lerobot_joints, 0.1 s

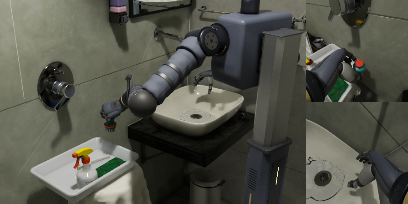R joints 23 53 -50 101 20 -33 41, 554 -252 891, 25 7 -97, 93 27 26, 83, tips 15 -2 125, 21 96 126, 4 96 126, -13 96 122, -27 96 107. L joints -18 61 -13 120 -2 -63 133, 453 412 926, 55 -21 -81, -35 -94 0, 24, tips 15 -20 124, 15 -73 125, 7 -45 62, -10 -43 56, -22 -42 51. Torso joints 811. Base. Camera -911 1148 1622, 75 -54 -38, -58 -81 0
{"right_j1.pos": 23.1, "right_j2.pos": 53.4, "right_j3.pos": -49.6, "right_j4.pos": 101.1, "right_j5.pos": 20.4, "right_j6.pos": -32.6, "right_j7.pos": 41.2, "right_grip.pos": 87, "right_thumb_x.pos": 14.9, "right_thumb_y.pos": -2.5, "right_thumb_z.pos": 124.5, "right_index_x.pos": 21.5, "right_index_y.pos": 95.8, "right_index_z.pos": 125.6, "right_middle_x.pos": 3.7, "right_middle_y.pos": 95.8, "right_middle_z.pos": 125.5, "right_ring_x.pos": -12.8, "right_ring_y.pos": 96.4, "right_ring_z.pos": 121.9, "right_little_x.pos": -27.2, "right_little_y.pos": 95.8, "right_little_z.pos": 106.6, "left_j1.pos": -18.1, "left_j2.pos": 60.8, "left_j3.pos": -13.4, "left_j4.pos": 120.0, "left_j5.pos": -1.9, "left_j6.pos": -63.4, "left_j7.pos": 132.7, "left_grip.pos": 25, "left_thumb_x.pos": 15.2, "left_thumb_y.pos": -19.7, "left_thumb_z.pos": 124.2, "left_index_x.pos": 14.8, "left_index_y.pos": -72.7, "left_index_z.pos": 125.5, "left_middle_x.pos": 6.7, "left_middle_y.pos": -44.8, "left_middle_z.pos": 62.4, "left_ring_x.pos": -9.9, "left_ring_y.pos": -43.0, "left_ring_z.pos": 55.7, "left_little_x.pos": -22.2, "left_little_y.pos": -42.2, "left_little_z.pos": 50.8, "t1.pos": 811.3, "forward.pos": 0.0, "left.pos": 0.0, "turn_left.pos": 0.0}

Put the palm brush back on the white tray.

{"right_j1.pos": 23.1, "right_j2.pos": 53.4, "right_j3.pos": -49.6, "right_j4.pos": 101.0, "right_j5.pos": 20.4, "right_j6.pos": -32.6, "right_j7.pos": 41.3, "right_grip.pos": 87, "right_thumb_x.pos": 15.3, "right_thumb_y.pos": -2.8, "right_thumb_z.pos": 124.3, "right_index_x.pos": 21.5, "right_index_y.pos": 95.9, "right_index_z.pos": 125.6, "right_middle_x.pos": 3.8, "right_middle_y.pos": 96.0, "right_middle_z.pos": 125.6, "right_ring_x.pos": -12.8, "right_ring_y.pos": 96.6, "right_ring_z.pos": 121.9, "right_little_x.pos": -27.6, "right_little_y.pos": 97.4, "right_little_z.pos": 105.9, "left_j1.pos": -22.5, "left_j2.pos": 61.6, "left_j3.pos": -8.3, "left_j4.pos": 115.2, "left_j5.pos": -1.4, "left_j6.pos": -63.3, "left_j7.pos": 137.9, "left_grip.pos": 9, "left_thumb_x.pos": 15.6, "left_thumb_y.pos": -30.3, "left_thumb_z.pos": 122.6, "left_index_x.pos": 16.1, "left_index_y.pos": -61.6, "left_index_z.pos": 123.5, "left_middle_x.pos": 6.7, "left_middle_y.pos": -44.9, "left_middle_z.pos": 62.4, "left_ring_x.pos": -10.0, "left_ring_y.pos": -42.4, "left_ring_z.pos": 56.0, "left_little_x.pos": -21.8, "left_little_y.pos": -42.2, "left_little_z.pos": 50.7, "t1.pos": 811.5, "forward.pos": 0.0, "left.pos": 0.0, "turn_left.pos": 0.0}
